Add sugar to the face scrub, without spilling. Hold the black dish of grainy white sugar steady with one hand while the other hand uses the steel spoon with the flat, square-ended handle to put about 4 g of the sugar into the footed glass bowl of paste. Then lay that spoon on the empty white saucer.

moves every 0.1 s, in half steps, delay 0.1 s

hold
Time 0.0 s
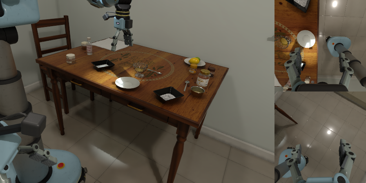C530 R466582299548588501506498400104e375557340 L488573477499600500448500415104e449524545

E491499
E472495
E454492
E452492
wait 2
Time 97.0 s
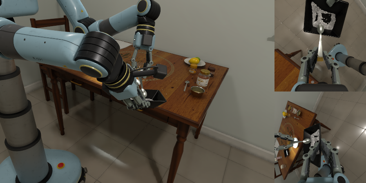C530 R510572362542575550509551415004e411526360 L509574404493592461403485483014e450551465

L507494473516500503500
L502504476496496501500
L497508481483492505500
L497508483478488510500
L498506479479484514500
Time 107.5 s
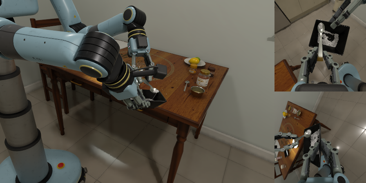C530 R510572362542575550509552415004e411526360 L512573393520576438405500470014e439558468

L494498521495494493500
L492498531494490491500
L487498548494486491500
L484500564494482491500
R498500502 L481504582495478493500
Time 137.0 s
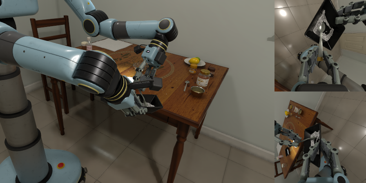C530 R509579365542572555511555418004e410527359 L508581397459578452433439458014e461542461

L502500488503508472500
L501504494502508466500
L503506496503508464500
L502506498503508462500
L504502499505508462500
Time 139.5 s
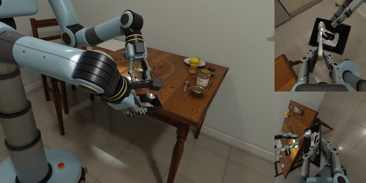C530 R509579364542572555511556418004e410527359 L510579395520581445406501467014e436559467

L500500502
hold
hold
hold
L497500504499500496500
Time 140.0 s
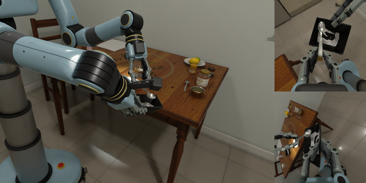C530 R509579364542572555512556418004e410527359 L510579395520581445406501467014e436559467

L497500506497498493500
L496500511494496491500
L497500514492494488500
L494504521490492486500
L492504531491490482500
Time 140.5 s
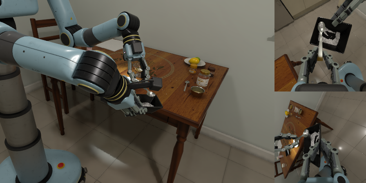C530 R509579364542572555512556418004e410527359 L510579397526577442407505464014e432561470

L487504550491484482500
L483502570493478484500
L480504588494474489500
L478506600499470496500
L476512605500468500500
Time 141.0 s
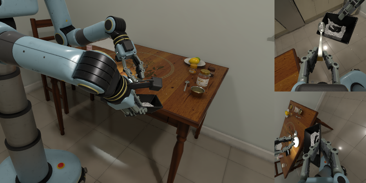C530 R509579364542572555512556418004e410527359 L506580414547568444416515447014e417564493

L478516606502468502500
L479520604501470504500
L481520602501470506500
L482522600501468506500
L482524600501468506500
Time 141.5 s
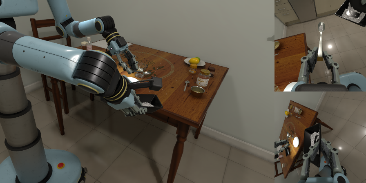C530 R509579365542572555512556418004e410527359 L501584441558571459433512427014e411556520

L482528598501468506500
L484528599501470506500
L484528597501470506500
L487530595501468506500
L487530593499468506500
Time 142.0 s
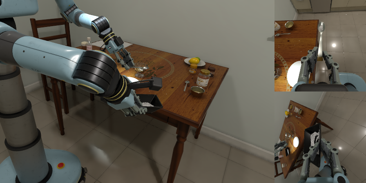C530 R509579365542572555512556418004e410527359 L498590463562574473451509413014e412543539

L489532594499468506500
L489532594499468506500
L491532594499468506500
L491532592499468504500
L494532590499468504500
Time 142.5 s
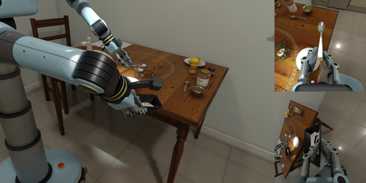C530 R509579365542572555512556418004e410527359 L495599489563577491479506402014e417523554

L494534590500468502500
L495536591500470500500
L497536591500470500500
L498534589500468500500
L499530583500470500500
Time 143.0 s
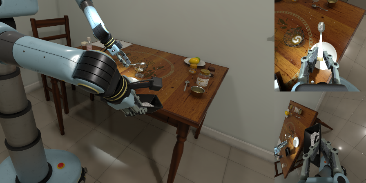C530 R509579365542572555512556418004e410527359 L494607510563578506503505400014e418517557

L498528575500474500500
L500522565502478500500
L500520557502480500500
L500514545500484500500
L501512537500488500500
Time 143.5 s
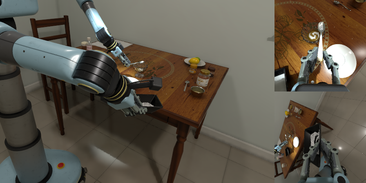C530 R509579365542572555512555418004e410527359 L495614528560578520525506403014e418517558

L501506527500490500500
L501504518
L499502508500496500500
hold
hold
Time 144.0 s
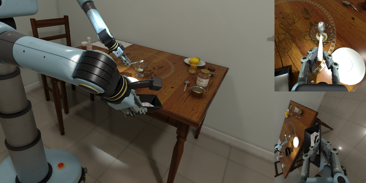C530 R509579365542572555512556418004e410527359 L495616535558578524532505405014e418517558

L500498500
hold
hold
hold
hold
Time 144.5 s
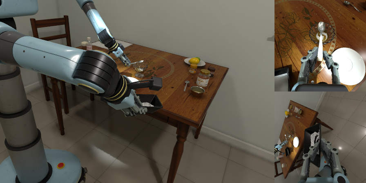C530 R509579365542572555512556418004e410527359 L495616535558578524532505406014e418517557

hold
L496498499502500509500
L496496501505500519500
L496492501508500532500
L496490501511502541500
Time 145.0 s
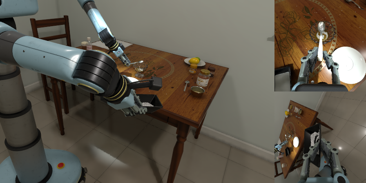C530 R509579365542572555512555418004e410527359 L495616535551582526532510406014e423514558

L498488502512504545500
L497486504516506544500
L499486504519508542500
L499488506523508541500
L501488506526510537500
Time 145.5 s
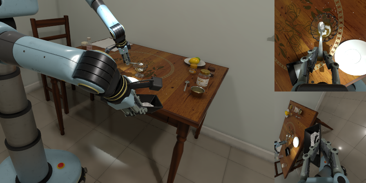C530 R509579365542572555511555418004e410527359 L494614536523590535521531407014e429516555

L503490505526514535500
L505490507528516534500
L505490507528518534500
L505488505529520532500
L505486505529520530500
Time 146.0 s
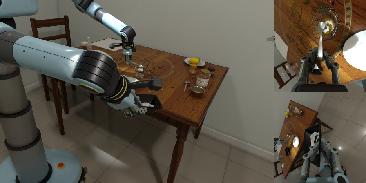C530 R509579365542572555511555418004e410527359 L495611537501584554497554416014e430534543

L505486505529522528500
L505488505529524528500
L507488505529526528500
L509486506530528526500
L509484506528528524500
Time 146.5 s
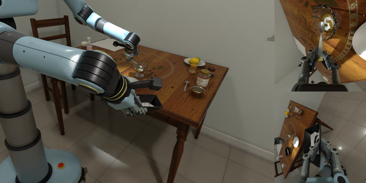C530 R509579365542572555511555418004e410527359 L497608538494568573466568435014e432546529

L507486505527526521500
L505490505519520516500
L504494503514514511500
L502496502507508505500
L500498500
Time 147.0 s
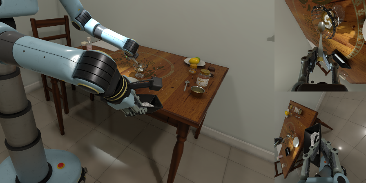C530 R509579365542572555512556418004e410527359 L499605539500552585444570457014e430551521

hold
L500498500
hold
L500494500
L498488500496502497500
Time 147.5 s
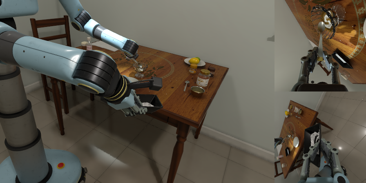C530 R509579365542572555512556418004e410527359 L499605539501551586442570459014e430552521

L495476495491504494500
L492460488486504489500
L489442472478504486500
L485426448471508480500
L483420426465510479500
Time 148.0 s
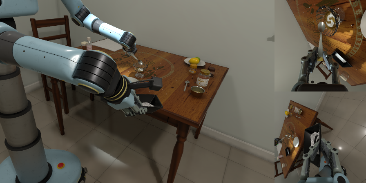C530 R509579365542572555512556418004e410527359 L498596535509561579447570452014e428542535

L483422407461510483500
L487432396460512485500
L488440390459512488500
L490446386459514490500
L493450383459514492500
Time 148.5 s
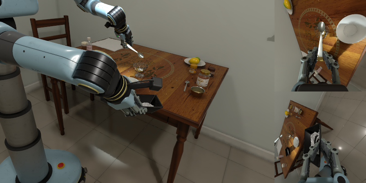C530 R509579364542572555512556418004e410527359 L494579514525579556451560437014e433529545

L496458379460516497500
L498462378460518499500
L503466374459520501500
L503470372458520505500
R500498500500500500500 L506474371460520509500
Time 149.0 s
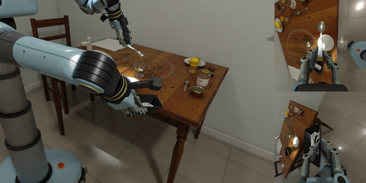C530 R509579365542572555511555418004e410527359 L493569484533592522442538428014e437534539

L508478369459522511500
L510482368459524513500
L511488366461524515500
L513492364462526517500
L513498362463526522500
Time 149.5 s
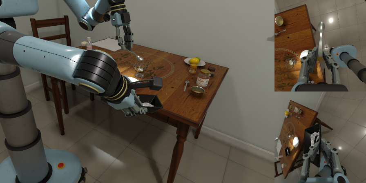C530 R509579365542573554511555417004e410527359 L494564451523596485427507432014e441551514

L515504362465528524500
L517512363469528527500
L517520373473526526500
L516526389479522525500
L512530411486518522500
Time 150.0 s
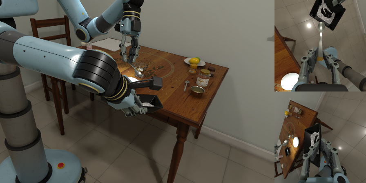C530 R509579364542573554511555417004e410527359 L498567415491589456415470456014e447555477

R498498502 L509530430491512515500
L504532446496506509500
L501530460501500504500
L499524471504500501500
L499518482
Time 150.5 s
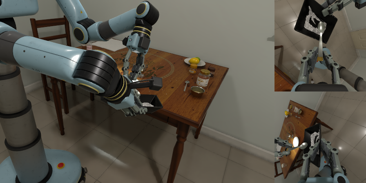C530 R509579365542573554511555417004e410527359 L499575400478585453416459464014e448552466

L499512492
L498506498500498500500
hold
L498498500
hold
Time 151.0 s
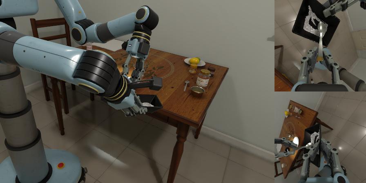C530 R509579365542573554511555417004e410527359 L499577398478586454416459463014e447552463

hold
hold
L498504498497498516500
L495510495494494531500
L493512493493490539500
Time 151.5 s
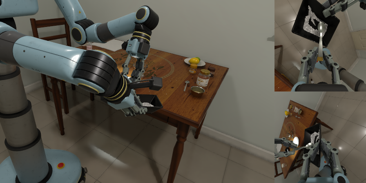C530 R509579365542573554511555417004e410527359 L499578397473584453420453463014e450551463

L496512491493490535500
L506508491497492526500
L516504491501496516500
L526498493502498509500
L530498493504500503500
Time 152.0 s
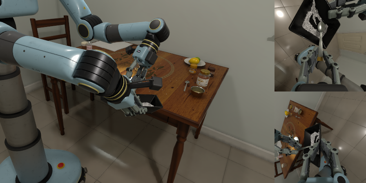C530 R509579365542573554511555417004e410527359 L500581395457574449436435460014e455547462

L529498497503500496500
L525498498503500494500
L522498500502502490500
L518500499503504486500
L512502500502506476500
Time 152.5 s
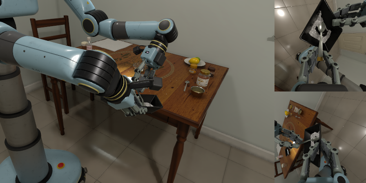C530 R509579365542573554511555417004e410527359 L507580394458577451433438459014e461541459

L506506499502508466500
L502506500503510462500
L502504500503508462500
L506504499503508462500
L507502497503508462500
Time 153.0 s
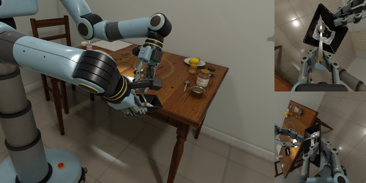C530 R509579365542572555511555418004e410527359 L509582394480587455415461463014e453548459

L509500498503506460500
L507498497503506460500
L509498498503504462500
L509498498501504464500
L506496501496502469500
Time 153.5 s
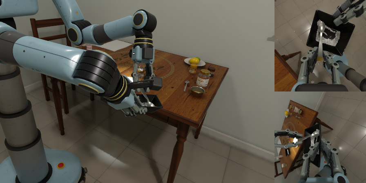C530 R509579365542572555511555418004e410527359 L511582393505590457406490468014e444553458

L499492504490500478500
L494488509484500487500
L490486510481500494500
L490488510484500499500
L493492507488498500500
